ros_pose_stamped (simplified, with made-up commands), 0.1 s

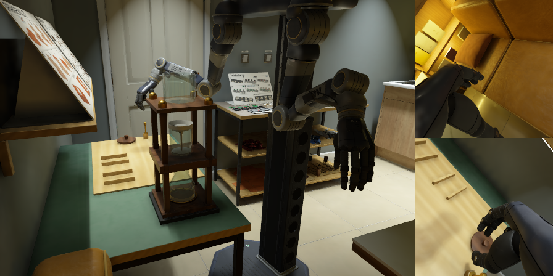R 313 -596 213, 0 1 -100, 100 9 0, 34, tips 15 22 124, 24 71 125, 6 71 125, -10 40 66, -21 39 60. L 223 480 237, 0 0 -100, -70 -72 0, 96, tips 15 12 123, 21 -106 124, 4 -106 125, -13 -107 122, -28 -104 102. Base. Camera 853 857 547, -51 -80 -32, -85 53 0
right_pose: {position: {x: 0.3127, y: -0.5961, z: 0.2127}, orientation: {x: -0.676, y: -0.737, z: -0.004, w: 0.003}}
right_gripper: {position: 0.0339}
right_thumb: {thumb_x: 0.0146, thumb_y: 0.0222, thumb_z: 0.1243}
right_index: {index_x: 0.0242, index_y: 0.0712, index_z: 0.1252}
right_middle: {middle_x: 0.0060, middle_y: 0.0708, middle_z: 0.1254}
right_ring: {ring_x: -0.0101, ring_y: 0.0404, ring_z: 0.0662}
right_little: {little_x: -0.0214, little_y: 0.0394, little_z: 0.0596}
left_pose: {position: {x: 0.2234, y: 0.4800, z: 0.2371}, orientation: {x: -0.927, y: 0.376, z: 0.001, w: 0.001}}
left_gripper: {position: 0.0960}
left_thumb: {thumb_x: 0.0150, thumb_y: 0.0120, thumb_z: 0.1231}
left_index: {index_x: 0.0211, index_y: -0.1057, index_z: 0.1242}
left_middle: {middle_x: 0.0040, middle_y: -0.1062, middle_z: 0.1253}
left_ring: {ring_x: -0.0126, ring_y: -0.1069, ring_z: 0.1215}
left_little: {little_x: -0.0282, little_y: -0.1044, little_z: 0.1022}
base: {forward: 0.0000, left: 0.0000, turn_left: 0.000}

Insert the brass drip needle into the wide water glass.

right_pose: {position: {x: 0.3047, y: -0.6431, z: 0.1908}, orientation: {x: -0.710, y: -0.704, z: -0.001, w: -0.002}}
right_gripper: {position: 0.0340}
right_thumb: {thumb_x: 0.0146, thumb_y: 0.0219, thumb_z: 0.1243}
right_index: {index_x: 0.0243, index_y: 0.0713, index_z: 0.1252}
right_middle: {middle_x: 0.0060, middle_y: 0.0710, middle_z: 0.1255}
right_ring: {ring_x: -0.0101, ring_y: 0.0405, ring_z: 0.0663}
right_little: {little_x: -0.0211, little_y: 0.0394, little_z: 0.0596}
left_pose: {position: {x: 0.2234, y: 0.4802, z: 0.2372}, orientation: {x: -0.927, y: 0.376, z: 0.001, w: 0.002}}
base: {forward: 0.0001, left: 0.0001, turn_left: 0.000}
